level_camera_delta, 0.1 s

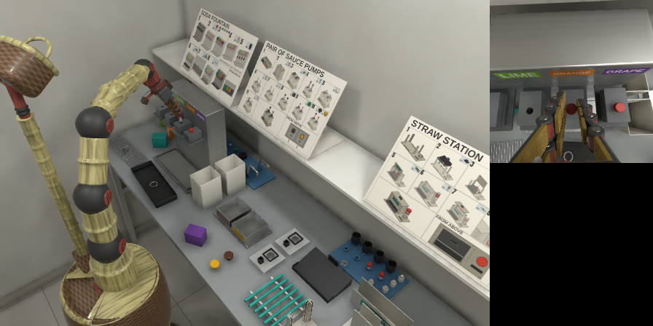R -308 1033 1547, 36 89 27, 61 0 -79, 17. Base. Camera 1398, -1 65 76, 100 2 0

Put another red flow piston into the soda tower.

R502500499500500500497 B500500500
